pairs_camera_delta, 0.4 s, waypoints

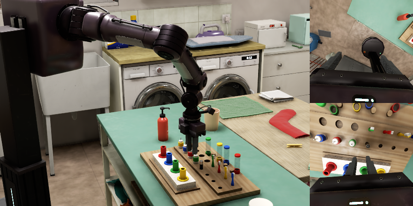R 143 181 1618, 3 95 32, 54 25 -80, 25. L -374 -360 1955, 3 95 32, 69 21 -69, 110. Base. Camera 809, -3 -95 -32

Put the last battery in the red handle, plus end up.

R: position x=+37 y=+18 z=+0 rotation rx=+0.1 ry=+0.0 rz=-0.3 | L: position x=+1 y=+0 z=+0 | base forward=+0 left=+0 turn_left=+0.0
